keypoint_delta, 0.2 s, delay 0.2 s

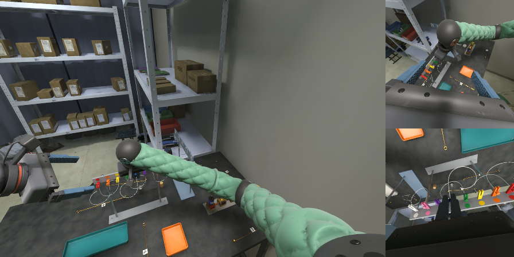R -253 547 542, -14 93 35, -92 0 -38, 7. L -315 337 342, 45 58 68, 67 29 -69, 110. Camera 859, 0 48 87, 100 -1 0

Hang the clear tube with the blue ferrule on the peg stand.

R497500509496501499504501502 L500500500499500500499500500
